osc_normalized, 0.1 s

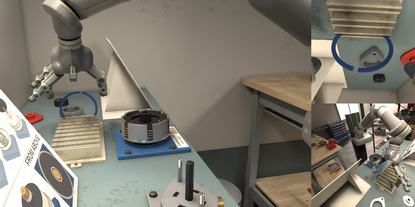R 800 -146 123, 20 -46 -87, 93 37 2, 135, tips 0 -80 176, 30 125 157, 0 78 178, -30 125 157. Base. Camera 424 640 332, 16 -95 -29, -99 -16 -2

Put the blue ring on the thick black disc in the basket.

[0.000, 0.003, -0.001, 0.000, 0.000, 0.000, -0.77, 0.000, 0.000, 0.000, 0.000, 0.000, 0.000, 0.000, 0.000, 0.000, 0.000, 0.000, 0.000, 0.000, 0.000, 0.000]
